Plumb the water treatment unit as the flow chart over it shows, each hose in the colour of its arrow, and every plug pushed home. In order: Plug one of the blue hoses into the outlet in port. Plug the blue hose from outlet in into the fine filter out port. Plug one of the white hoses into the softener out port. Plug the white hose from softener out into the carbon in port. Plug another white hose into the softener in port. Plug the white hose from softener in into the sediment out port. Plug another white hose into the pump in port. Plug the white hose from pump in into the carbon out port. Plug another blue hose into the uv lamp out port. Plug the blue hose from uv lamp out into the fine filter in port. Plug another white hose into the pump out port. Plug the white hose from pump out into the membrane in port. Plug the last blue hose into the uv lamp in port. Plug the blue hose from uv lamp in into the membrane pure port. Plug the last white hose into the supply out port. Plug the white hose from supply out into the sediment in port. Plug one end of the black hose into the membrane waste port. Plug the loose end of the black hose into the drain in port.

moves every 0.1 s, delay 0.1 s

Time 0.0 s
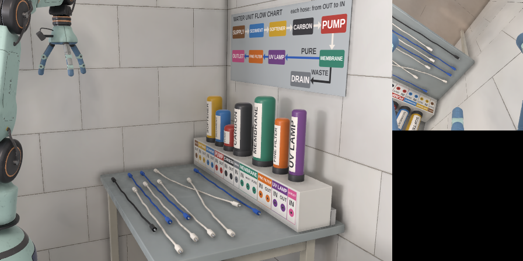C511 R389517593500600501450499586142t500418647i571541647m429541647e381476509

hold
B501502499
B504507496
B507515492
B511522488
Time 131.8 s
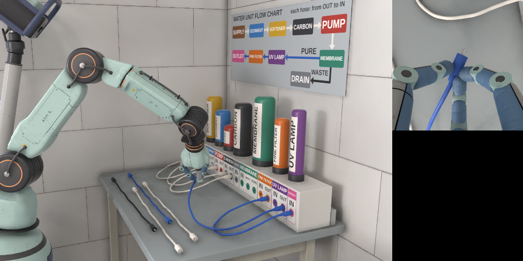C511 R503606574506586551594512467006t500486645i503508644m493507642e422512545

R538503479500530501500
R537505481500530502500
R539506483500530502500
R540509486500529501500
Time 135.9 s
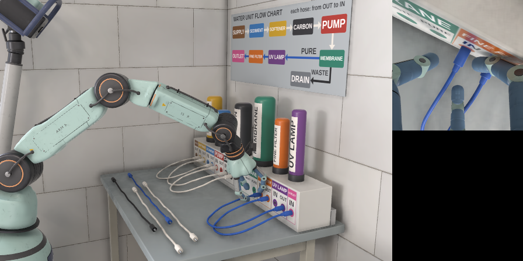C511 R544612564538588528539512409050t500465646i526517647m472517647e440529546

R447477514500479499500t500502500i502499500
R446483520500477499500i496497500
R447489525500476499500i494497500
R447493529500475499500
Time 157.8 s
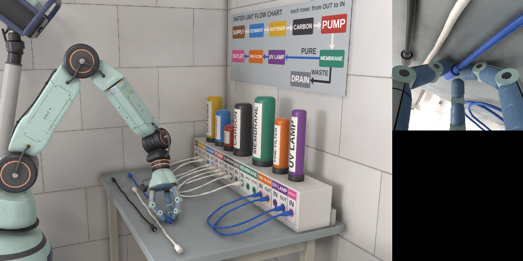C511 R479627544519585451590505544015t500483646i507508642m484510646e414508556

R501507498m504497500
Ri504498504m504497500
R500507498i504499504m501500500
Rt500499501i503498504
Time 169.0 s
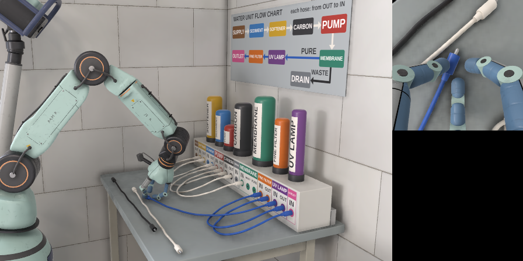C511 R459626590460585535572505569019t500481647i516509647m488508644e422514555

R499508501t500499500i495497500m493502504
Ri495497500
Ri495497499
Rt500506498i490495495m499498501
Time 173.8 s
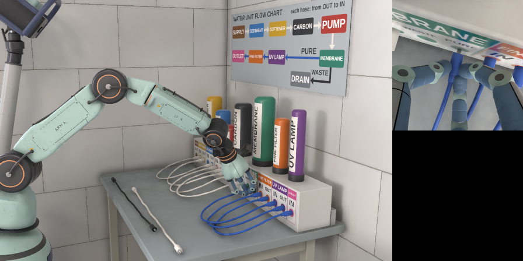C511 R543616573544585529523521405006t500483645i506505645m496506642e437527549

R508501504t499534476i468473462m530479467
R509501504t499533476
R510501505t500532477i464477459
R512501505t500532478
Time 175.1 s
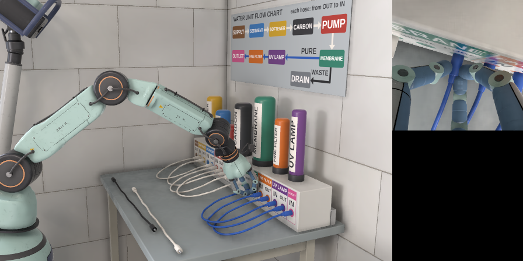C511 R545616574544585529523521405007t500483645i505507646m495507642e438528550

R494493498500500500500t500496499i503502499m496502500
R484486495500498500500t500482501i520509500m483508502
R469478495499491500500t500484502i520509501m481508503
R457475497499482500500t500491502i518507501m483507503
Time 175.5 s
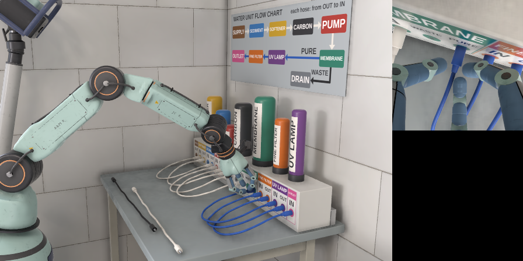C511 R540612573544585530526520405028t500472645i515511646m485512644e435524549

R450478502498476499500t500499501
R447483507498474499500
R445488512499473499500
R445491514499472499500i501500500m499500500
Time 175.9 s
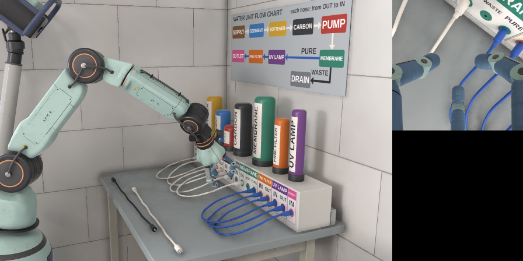C511 R518603574533585541557516419049t500467647i528516646m473517646e421512547

R445494516499472499500
R445497518499472499500t500499500
R445499520499472499500
R446500520500472499500
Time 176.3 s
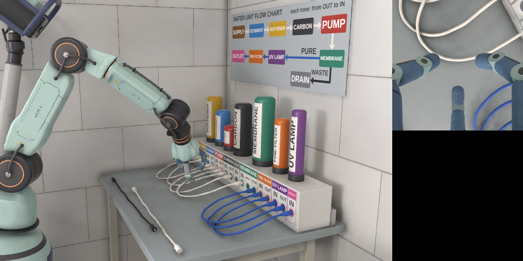C511 R494601581518585549585513448049t500467647i528516646m472517646e409504547

R447502521500472498500
R446504521500472498500
R446506522500472499500
R448510522501472499500
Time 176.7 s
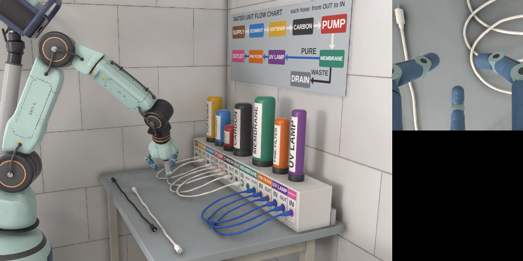C511 R470602590500585552599509486050t500466647i528516646m472517646e400500548

R451516523501472499500
R456522522501473499500
R469524518501479499500
R483521511501486499500
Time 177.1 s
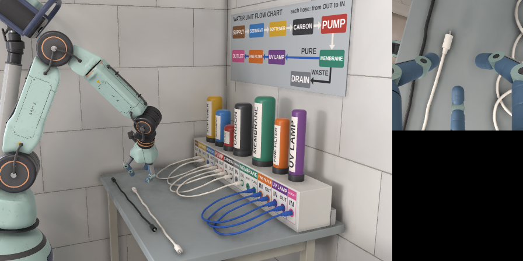C511 R449610599482585549597506525050t500466647i528516646m472517646e397499550

R493512505501493500500
hold
hold
hold
R497504509t500505500i496498500m503498500
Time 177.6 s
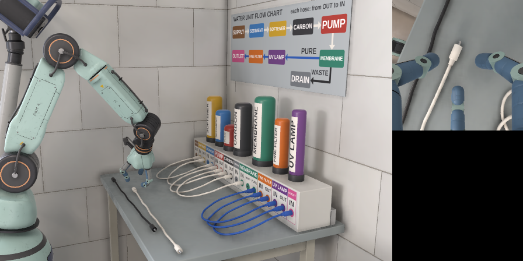C511 R446614601478585548594505534050t500466647i528516646m472517646e401501552

R494509516
R495514514t500505500
R497517508t500505500i496498500m503498500
R499516503500500500500t500505500i497498500m503498500
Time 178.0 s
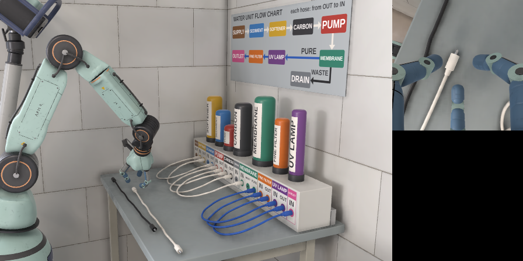C511 R445618606478585548594505534042t500471647i525515646m475515646e403502554

R500514500t500505500i497498500m503498500
R501511499t500505500i496498500m503498500
R500509500t500505500i496498500m503498500
R500511500t500505500i496498500m503498500
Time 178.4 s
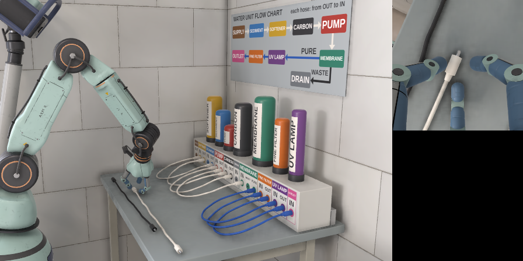C511 R444624606478585548594505534033t500477647i522513646m478513646e407504555

R499515500t500505500i496498500m501499501
R499513500t500505500i496498500m498499503
Rt500505500i496498500m494501505
R499508502t500499500i496497500m489502505
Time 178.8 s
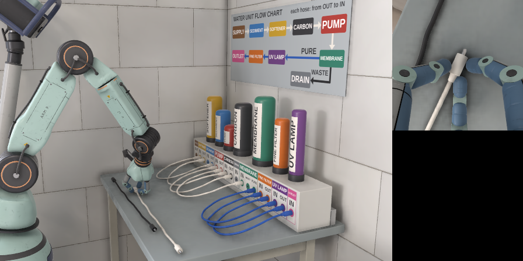C511 R445627606478585548594505534017t500483647i517510646m492509641e409506556

Ri496497500
Rt500501499i499499499m491501504
Rt500516493i483490489m507492496
Rt500529483i469482474m521484483
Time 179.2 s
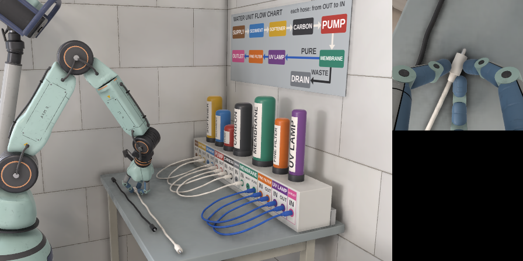C511 R445627606478585548594505534014t500482646i514508647m492508641e409506556

Rt500537474i463478461m530479470
Ri468477466
Rt500535475i471477467m528480471
hold
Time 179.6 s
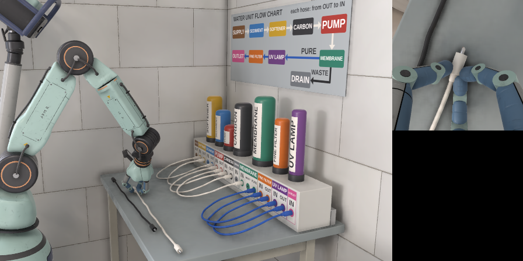C511 R444627606477585548594506534006t500485645i504508642m495507641e409506556

R501499503
R502485504500502500500
R505470511499508501500t500532478i473478470m526481474
R509461520498517503500t500527483i478481478m521483481
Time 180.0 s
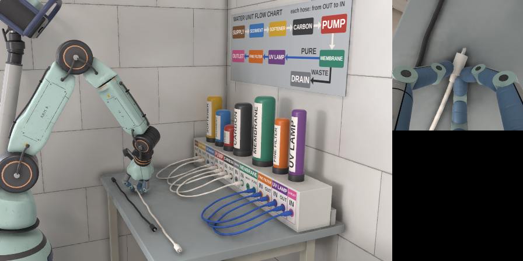C511 R445625607478585548594506533006t500486645i504509642m494508641e407505556

R514463531498524504500t500525485i480482481m519485484
R519472538498526505500t500528482i477480477m522483480
R521482543498526505500t500531479i474478472m526481476
R522488545499526505500t500534476i471477467m528479471
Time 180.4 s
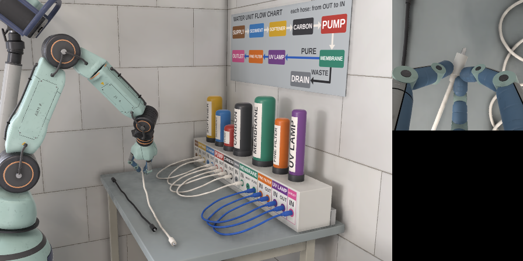C511 R450610619489586550599512502007t500486645i504509642m494508641e400501555

R522493546500526505500
R523496546500526505500
R522499545501525505500
R521501543502524504500i471476467
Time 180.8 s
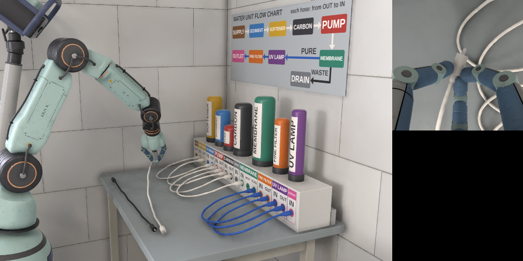C511 R460606639501586551592520465007t500486645i504509642m494508641e403504561

R521502541502524504500
R521503539502523504500
R520504538502522503500
R519505536502521503500
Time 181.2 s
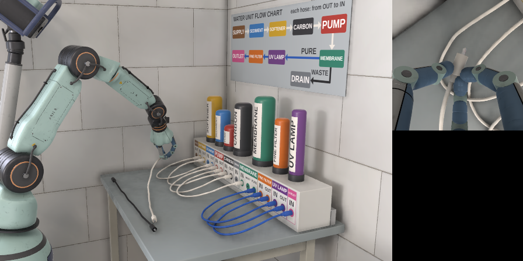C511 R469607657513585550572527436006t500486645i504509642m494508641e409510571

R520507535503521503500
R520509533503520503500
R521510532503520502500
R522512532504521502500
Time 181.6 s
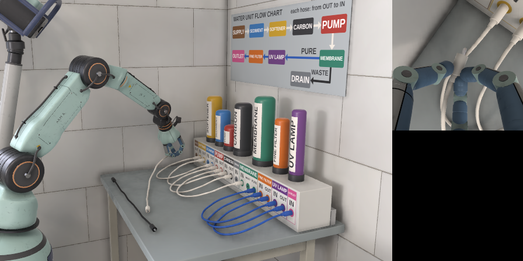C511 R477609673523585548548532419006t500486645i504509642m494508641e413519582

R521515528504519501500
R517515521503513501500
R512512512502508500500
R506506504t500531478i473477470m527480474
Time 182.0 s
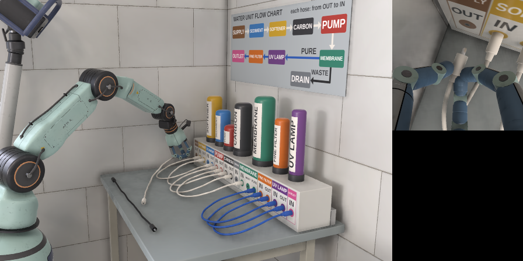C511 R486615685532584544525538411006t500486645i504509642m494508641e417530592

Rt500529481i476479475m524482478
Rt500524485i480482481m519484484
hold
R502501501499499500500
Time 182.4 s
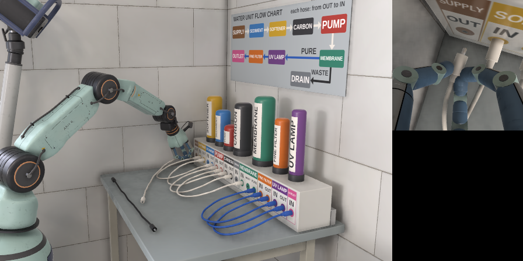C511 R487616686534583544523538410007t500486645i504509642m494508641e418532594

R504501504498497501500t500525485
R506501506497496502500
R507500506498496502500
R506501504
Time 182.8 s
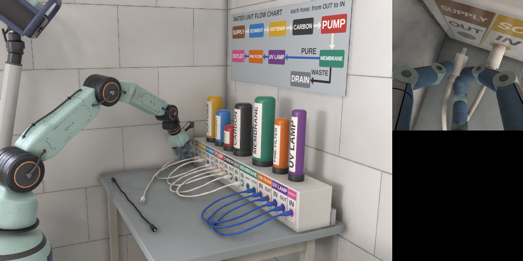C511 R489616687531585543526536410007t500486645i504509643m494508641e420535595

R506500503
R506500503500500500500
R506500502
R505500502
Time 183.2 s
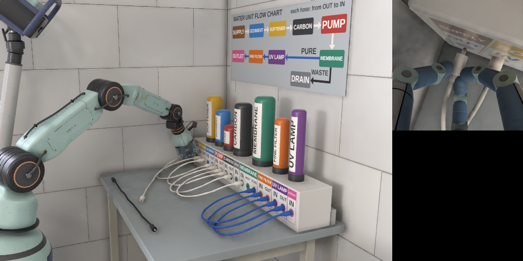C511 R492616689530585543527536411007t500486645i504509643m494508641e421538597

R505500502t500527483i478481478m521483481
R507501502t500530480i475479474m525481477
R508500503t500533477i472477469m528480473
R509500503t500534475i471476466m529479470
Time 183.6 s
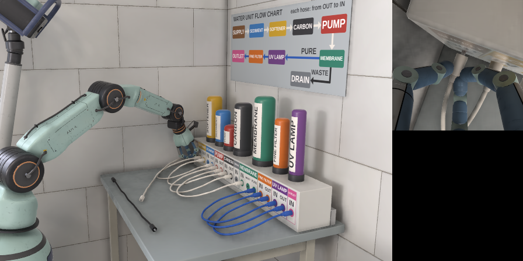C511 R493616690529585543527535411007t500486645i504509642m494508641e422540597

R510500503
R511500503i472476467
R512501503t500533476
R511501503
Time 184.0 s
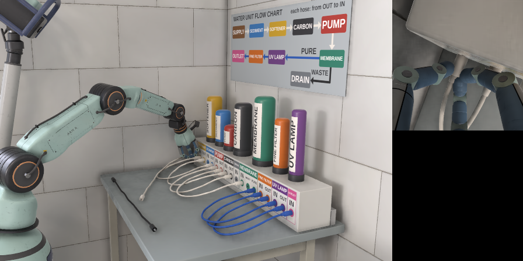C511 R494616691529586543527535411007t500487645i502510642m493508642e423542598

hold
hold
R505501501t500532477i473477468
R501501499t500522486i481482480m521484482
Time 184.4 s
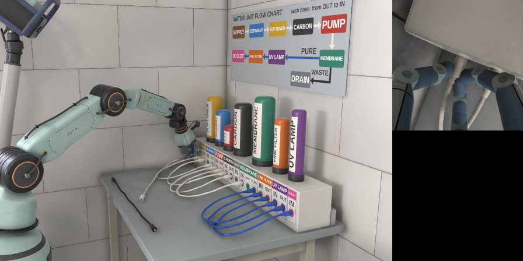C511 R494616691529586543528535411007t500487645i502510642m492508642e423543599

Rt500499498i504495498m499497499
R501500498t500482502i523507504m481508505
R497494493500500500500t500480502i525508505m477510506
R490486486499499501500t500481502i523509505m475511505
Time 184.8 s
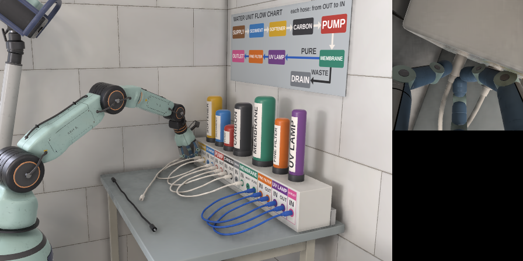C511 R494616690530585543527536411012t500482645i507509642m491508642e423541598

R482477474496492505500t500492501i519506503m489505502
R476474463493484510500t500499500m497501500
R475477457491479512500i502500500m502499500
R476482454490477512500i498499500
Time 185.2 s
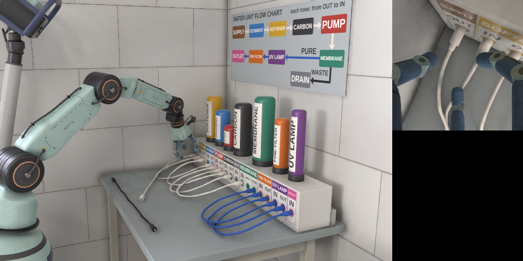C511 R487608679519589541535533412055t500465647i531518647m469518647e420530590

R477486452488477512500t500501500
R478490451487477512500
R478493449486476511500
R479495449485477509500
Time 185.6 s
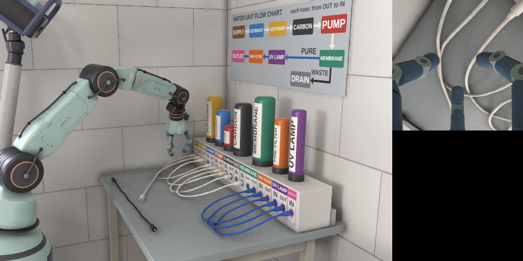C511 R476602659492596527559527424051t500467647i529517647m471517647e420524582

R479498448484477508500
R479500449484476507500
R479501449483476506500
R479503448482476505500
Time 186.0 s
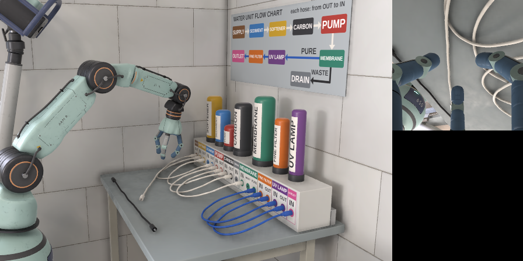C511 R467601636477597501580519443051t500467647i529517647m471517647e419521579

R479506449482477503500
R479510449483477502500
R480516451483476500500
R482522455483477499500
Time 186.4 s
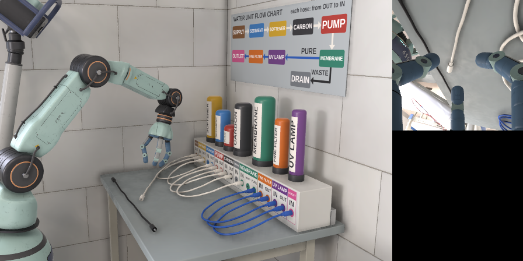C511 R459604613479593470594512469051t500467647i529517647m471517647e414516576

R487523468487482499500
R493522481491488499500
R497514491495494499500
hold
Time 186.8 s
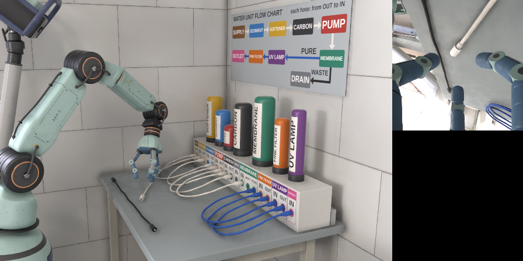C511 R454613598491585449600506493051t500467647i529517647m471517647e411513575

hold
hold
R499504490500499500500t500505500i495497500m505497500
R497509481500498500500
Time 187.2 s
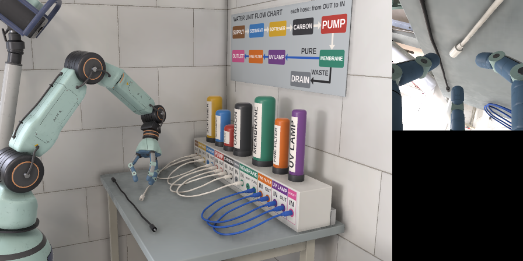C511 R454614598493585447600505495051t500467647i529517647m471517647e411514576

R497514483500498500500t500505500i495497500m505497500
R498517490500498500500t500505500i495497500m505497500
R500517496t500505500i495497500m505497500
R500515499500499500500t500505500i495497500m505497500
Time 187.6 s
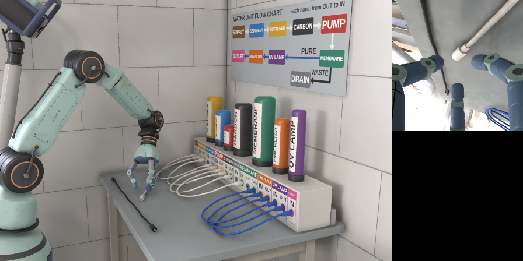C511 R453620591494585447600505498038t500473647i524513647m477513647e411513574

R500511500t500505500i495497500m505497500
R500508501t500505500i495497500m505497500
R500511500t500505500i495497500m505497500
R500514500t500505500i495497500m505497500
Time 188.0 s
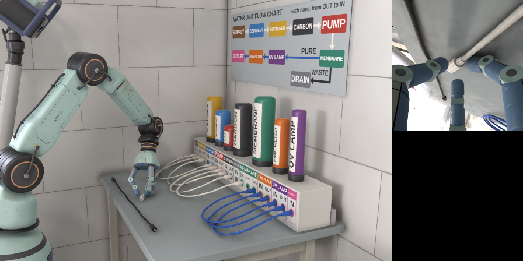C511 R453625591495584447600505498025t500479647i517510647m482510647e413515576

R499512499t500505500i499498501m505497499
Rt500501500i503499504m505497500
Ri508501504m505497500
Rt500507497i499496499m509495495
